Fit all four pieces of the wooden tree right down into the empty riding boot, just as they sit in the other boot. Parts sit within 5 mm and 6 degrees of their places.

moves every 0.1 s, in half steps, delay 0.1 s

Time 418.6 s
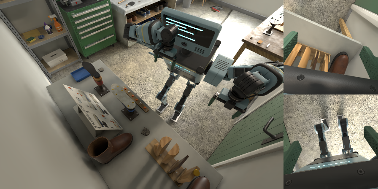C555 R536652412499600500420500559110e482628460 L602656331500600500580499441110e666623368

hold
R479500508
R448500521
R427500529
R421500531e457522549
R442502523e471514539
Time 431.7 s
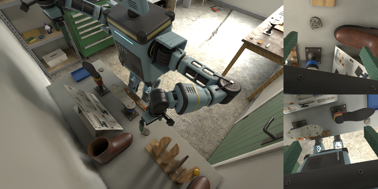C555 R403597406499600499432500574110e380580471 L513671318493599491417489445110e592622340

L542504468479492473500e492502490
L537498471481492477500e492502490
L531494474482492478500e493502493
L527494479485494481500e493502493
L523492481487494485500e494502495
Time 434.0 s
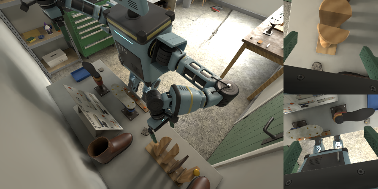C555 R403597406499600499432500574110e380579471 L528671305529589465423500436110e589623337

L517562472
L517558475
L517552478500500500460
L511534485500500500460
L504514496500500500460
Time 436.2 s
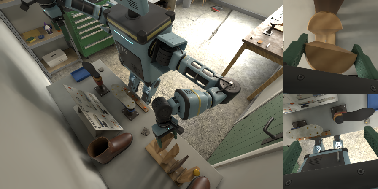C555 R403597406499600499432500574110e380579471 L531670296522589461412501453077e593625341

L433444493499536501500
L425448494499536501500
L418448495499536501500
L415448495500536500500
L413448494500536500500
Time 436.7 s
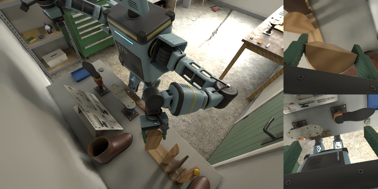C555 R403597406499600499432500574110e380579471 L512655294507589455401500486077e583620332

L412448496499536501500
L412448496499536501500e446468473
L415448495499536501500e445464477
L415446495499536501500
L413450497500536500500
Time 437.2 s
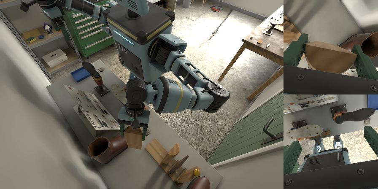C555 R403597406499600499432500574110e380580471 L486640292490589456403501524077e564610322

L416454497500536500500
L416460497500536503500
L419470497500536503500
L418480498499534501500
L415490498500532500500
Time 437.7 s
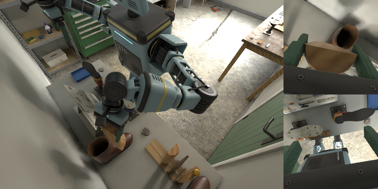C555 R403597406499600499432500574110e380579471 L465630291477589462415500552077e551605319

L412502498500530500500
L415510498500530500500e440494497
L433512499499526501500e455496499
L455508499500520500500e467500500
L474504498500512500500e479500500
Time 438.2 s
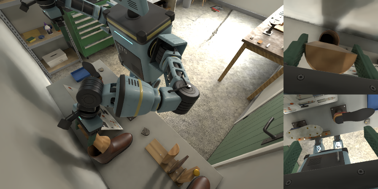C555 R403597406499600499432500574110e380579471 L443631290467589469433500574077e535603318

L487502499
hold
hold
hold
hold
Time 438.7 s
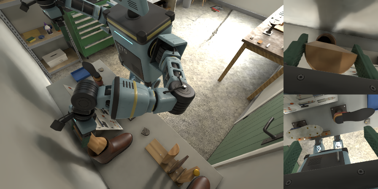C555 R403597406499600499432500574110e380579471 L439632290465589471437501577077e532604318

L494506503501498499500
L490516505503498497500
L492530503
L499540501
L503562500
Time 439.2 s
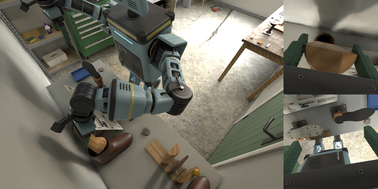C555 R403597406499600499432500574110e380580471 L437638291466590471436500577077e531605317

L501582501
L500592500500500497500
L500592500
L501592501e503530497
L501590501e500528497
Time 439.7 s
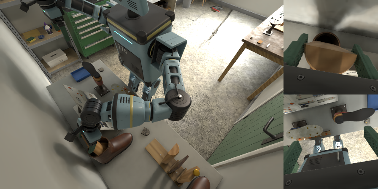C555 R403597406499600499432500574110e380580471 L437664290467590471436501577077e533616316

L504584504503498497500e499528499
L509574508e499526499
L515552513503500497500
L525536520
L526518521
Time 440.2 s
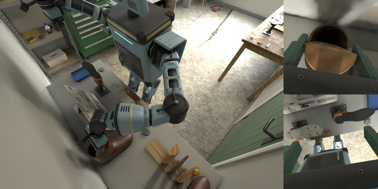C555 R403598406499600499432500574110e380580470 L440681293468591473436501577077e533621315

L524510519
L515506513
L507504507
L504504504
L504504504
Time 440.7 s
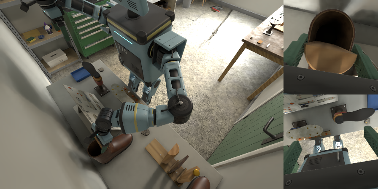C555 R403597406499600499432500574110e380580470 L444684296468591473436501577077e538623316

L503502503
L501500501
hold
hold
L501502501500500500521
hold
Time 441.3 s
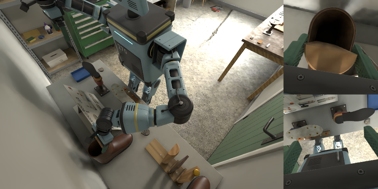C555 R403597406499600499432500574110e380580470 L444685296468591472436501577077e538623316

hold
hold
L500484500
L500458500
L501434499500494500504
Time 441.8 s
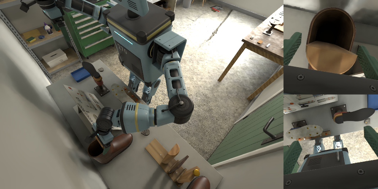C555 R403598406499600499432500574110e380580470 L444683296468591473436501577098e539623316

L504422498501482499500
L520434499503472500500e503468503
L540458498503466500500
L559482497501462499500
L572496498501460499500
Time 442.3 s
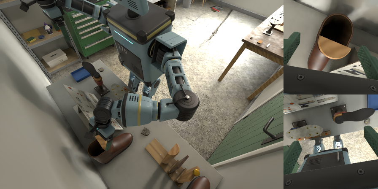C555 R403597406499600499432500574110e380579471 L451667296475591467420500560102e541616316

L576500496503462500500
L578500498503462500500
L579502499503462500500
L581502501501462499500
L582502499503462497500
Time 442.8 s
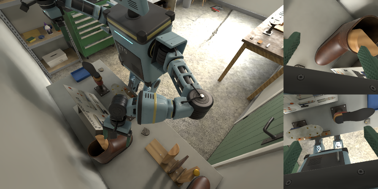C555 R403597406499600499432500574110e380580471 L472667296488592462404498528102e555617319

L581502498504462498500
L579504499503462500500
L581504501501462499500
L581502501501462499500
L579502502503462500500
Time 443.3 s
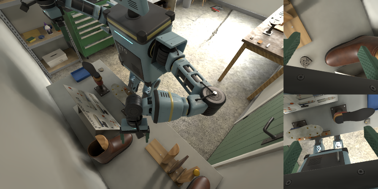C555 R403597406499600499432500574110e380580471 L494668296502593462400499492102e569619324

L579504502503462500500
L581504501504462498500
L581502501504462498500
L579502502503462500500
L579502502501462499500
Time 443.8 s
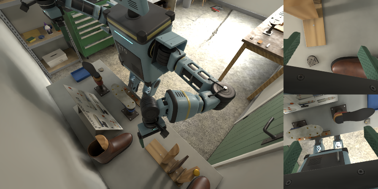C555 R403597406499600499432500574110e380579471 L516669296514594468410499457102e582621331

L579502502501462499500
L571502502503464500500e537510531
L560502503503470500500e529516524
L540502501501482499500e518510519
hold
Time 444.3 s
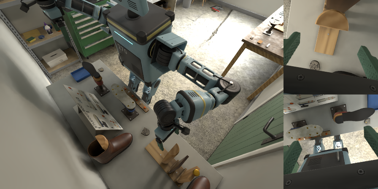C555 R403597406499600499432500574110e380580470 L535669297523594476428500431102e592624340

L504504501501498499500
hold
hold
L504530487499502499500
L507560474497504500500
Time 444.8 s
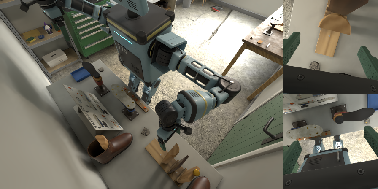C555 R403597406499600499432500574110e380580470 L536670297524594476429500430102e594624341

L511568473
L513562480
L513558482
L513554485500500500460
L509534490500500500460
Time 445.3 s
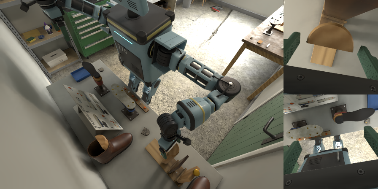C555 R403597406499600499432500574110e380580470 L539687291524594475428500431099e594624341

L503512497500502500460
L500502500499500501460
L500502500499500501490
L499502499500500500490
L499502499500500500490
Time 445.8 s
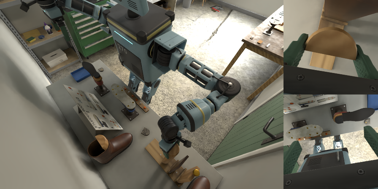C555 R403597406499600499432500574110e380580470 L540690290524594475428500431077e594624341

hold
hold
hold
L499476499500502500500
L499446499500506500500
L496416499499518501500e510502512
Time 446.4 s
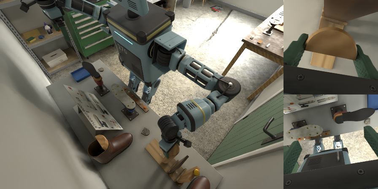C555 R403598406499600499432500574110e380580470 L540687290524594475427500432077e594624341

L490400502499528501500e509504511
L475402501499532501500e499502499
L457414499497534500500
L443426500499534499500
L435430500500534500500
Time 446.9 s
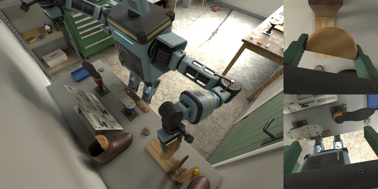C555 R403597406499600499432500574110e380580471 L533663290516594470411500454077e594624342

L426430501499536501500
L422430502497536500500
L418430504497536500500
L417432502500536500500
L417430502500536500500
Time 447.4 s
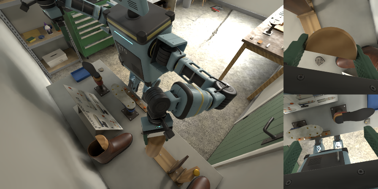C555 R403597406499600499432500574110e380580471 L513645290505594466401500486077e582619331

L419430502499534501500
L419430502499534501500e439460474
L418430504499536501500
L418428504499536501500
L418432504499536501500
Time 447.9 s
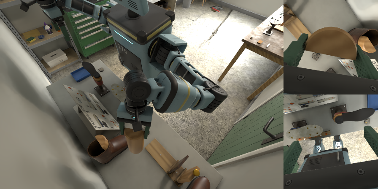C555 R403597406499600499432500574110e380579471 L490626291494594467402500520077e564609323

L418438504499534501500
L417448505497534500500
L417462505497534500500
L417478505499534501500
L417498505499534501500
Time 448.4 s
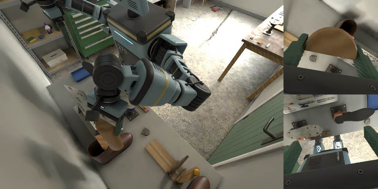C555 R403597406499600499432500574110e380579471 L465612292482594471415501553077e541599319

L417514505499532501500
L418526504500528500500
L424528504500528500500
L439526504500524500500
L456518503499518501500
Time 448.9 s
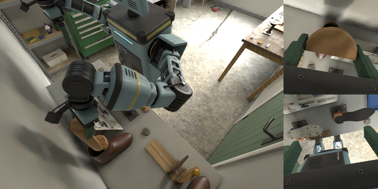C555 R403597406499600499432500574110e380580471 L446618293476594476432501573077e529600319

L475508504
L489502503500502500500e494494503
L497500500
hold
hold
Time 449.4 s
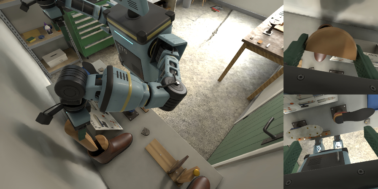C555 R403597406499600499432500574110e380579471 L440620293474594478436501577077e524600319

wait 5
L501496501
hold
hold
hold
L499500501
L497506500
L497508497
L497508497
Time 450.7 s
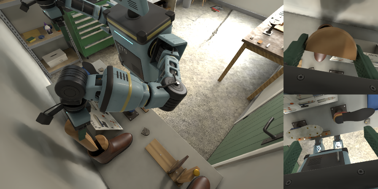C555 R403597406499600499432500574110e380580471 L440621293474594478436501577077e524601319

L499508499
L499510499
L499508499
L497508500
L499508501
